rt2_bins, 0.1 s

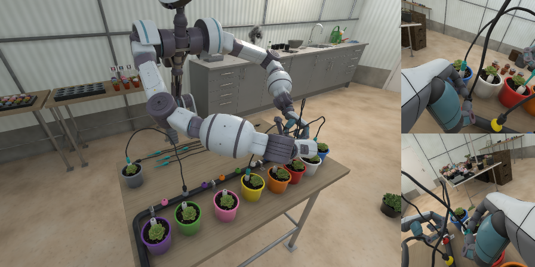R 780 197 162, -61 50 -62, 64 77 -1, 0, tips 24 43 133, 27 72 136, 9 56 78. L 678 345 76, 36 -61 -70, -87 -50 -1, 1, tips 24 -43 133, 27 -71 135, 8 -56 79. Base. Camera 1145 -427 637, -75 37 -54, 46 89 -3

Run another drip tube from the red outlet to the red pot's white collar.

0 128 128 126 128 128 128 255 128 128 128 128 128 128 128 128 128 128 128 127 127 128 128 255 128 128 128 128 128 128 128 128 128 128 128 128
